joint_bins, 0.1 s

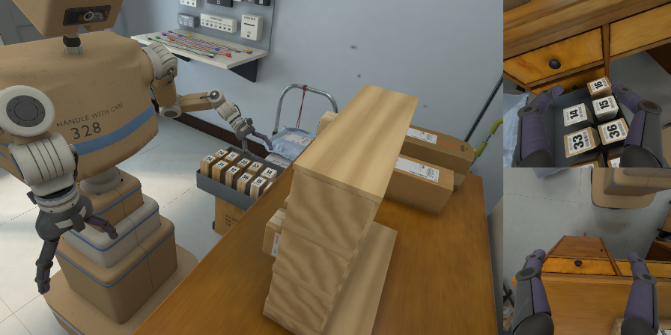R joints 125 42 -105 120 -84 22 76, 349 -279 406, 0 0 -100, 0 100 0, 126, tips 0 -74 146, 0 74 147. L joints -24 24 50 112 -59 -13 118, 356 497 253, 85 -9 -52, -22 -96 -18, 75, tips 0 46 146, 0 -46 146. Torso joints 360. Base. Camera 786 -456 915, -36 73 -58, 86 50 8

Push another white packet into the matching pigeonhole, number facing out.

128 128 128 128 128 128 128 255 128 128 128 128 128 128 133 133 124 114 128 123 133 153 128 128 128 128 128 128 128 128 128 128
